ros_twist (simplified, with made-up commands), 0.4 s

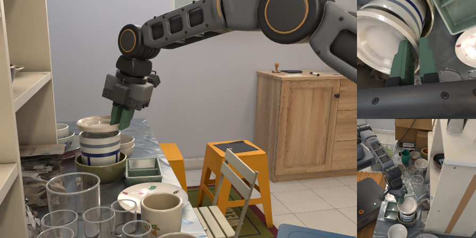R 24 -650 147, 7 -28 -96, -24 93 -28, 11. Camera 621 -107 347, -82 -53 -24, -54 84 0

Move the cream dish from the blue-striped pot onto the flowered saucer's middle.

twist: {linear: {x: 0.040, y: 0.172, z: 0.005}, angular: {x: 0.05, y: 0.01, z: 0.13}}
gripper: {position: 0.000}
